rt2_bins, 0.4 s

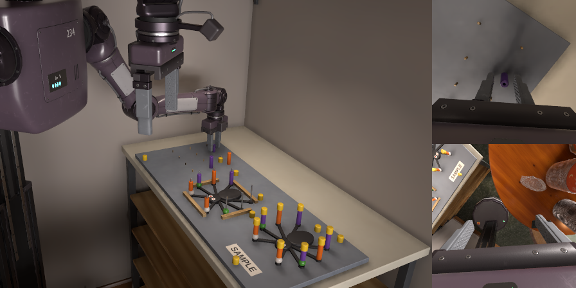R 454 -233 498, 0 0 -100, 0 -100 0, 110. L 340 664 39, 0 0 -100, 42 91 0, 34. Base. Camera 694 -865 745, -20 89 -40, 97 24 4

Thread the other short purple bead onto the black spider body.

0 128 128 128 128 128 128 0 128 128 128 127 128 128 254 128 128 128
